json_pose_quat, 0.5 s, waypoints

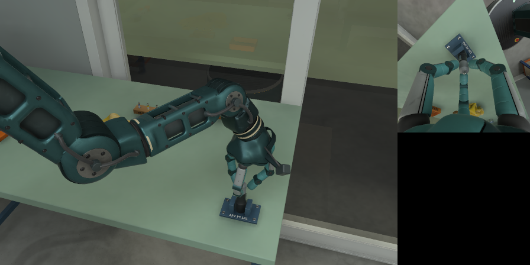R 457 -267 94, -5 9 -99, -49 86 10, 23, tips 0 -20 152, 17 10 152, -17 10 152. Base. Camera -105 -427 708, 71 33 -62, 41 -91 -3
{"arm": {"position": [0.457, -0.267, 0.094], "rotation": [0.011, 0.257, -0.965, -0.050], "gripper": 0.023, "thumb": [0.000, -0.020, 0.152], "index": [0.017, 0.010, 0.152], "middle": [-0.017, 0.010, 0.152]}, "base": [0.000, 0.000, 0.000]}

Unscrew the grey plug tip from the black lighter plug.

{"arm": {"rotation": [-0.017, -0.295, -0.954, -0.051], "gripper": 0.028, "thumb": [0.000, -0.022, 0.152], "index": [0.019, 0.011, 0.152], "middle": [-0.020, 0.011, 0.152]}}
